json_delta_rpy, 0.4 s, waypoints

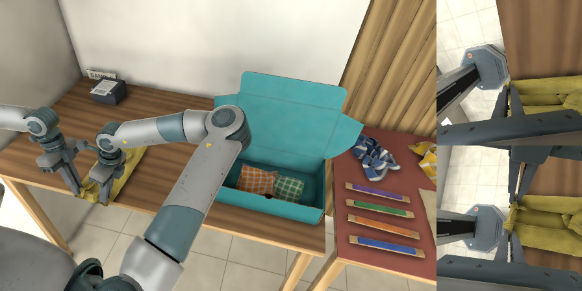R 416 43 28, -18 24 -95, 98 -3 -19, 7. L 422 147 29, -18 -24 -96, 98 -3 -17, 8. Base. Camera -46 -430 840, 70 15 -70, 24 -97 3

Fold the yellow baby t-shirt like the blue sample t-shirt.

{"right": {"position": {"x": -5.0, "y": 0.7, "z": 2.3}, "rotation": {"roll": 0.0, "pitch": -0.3, "yaw": 0.0}}, "left": {"position": {"x": -4.9, "y": 0.0, "z": 2.5}, "rotation": {"roll": 0.0, "pitch": -0.3, "yaw": 0.0}}, "base": {"forward": -84.2, "left": 0.0, "turn_left": 0.0}}
